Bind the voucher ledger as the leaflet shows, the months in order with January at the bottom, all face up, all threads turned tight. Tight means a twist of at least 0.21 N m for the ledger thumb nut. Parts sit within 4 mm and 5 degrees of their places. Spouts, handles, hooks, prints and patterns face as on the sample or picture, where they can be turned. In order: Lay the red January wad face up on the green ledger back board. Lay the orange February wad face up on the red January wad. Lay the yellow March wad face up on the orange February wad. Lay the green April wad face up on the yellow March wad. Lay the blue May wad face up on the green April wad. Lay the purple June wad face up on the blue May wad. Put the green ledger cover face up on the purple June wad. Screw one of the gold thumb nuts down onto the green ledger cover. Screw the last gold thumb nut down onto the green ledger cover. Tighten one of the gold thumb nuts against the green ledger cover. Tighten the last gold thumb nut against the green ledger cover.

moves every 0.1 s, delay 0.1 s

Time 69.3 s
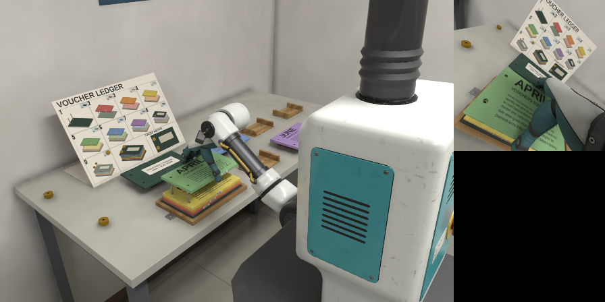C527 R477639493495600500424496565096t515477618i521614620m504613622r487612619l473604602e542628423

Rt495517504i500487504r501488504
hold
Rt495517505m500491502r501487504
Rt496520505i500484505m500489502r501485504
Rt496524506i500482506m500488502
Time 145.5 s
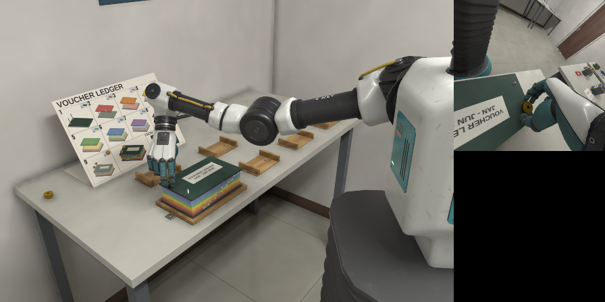C527 R457638482500600500495500400029t515525624i524569625m507569625r490540566l478539560e521587464

R502499499t500504500i500496500m500496500
R502499499500501500500
R502499499500502500500i500496500m500496500
R502498498500505500500t500498500i500496500m500501500
R502498499500513500500i500496500
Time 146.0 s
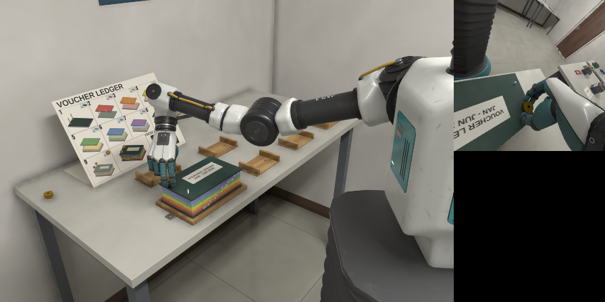C527 R457638482500600500489500401025t515526624i524564625m507567625r490540566l478539560e522589465

R502499499500523500500t500502500i499500500m499499500
R502499499500528501500t501509498i499498499m499495499r500500498l501500498
R501498499500531501500t501515497i498495498m499492498r500500497l501500497
R501498499500539500500t501515496i499493498
R501498498500546500500t501511497i499494498r500500497l501500497
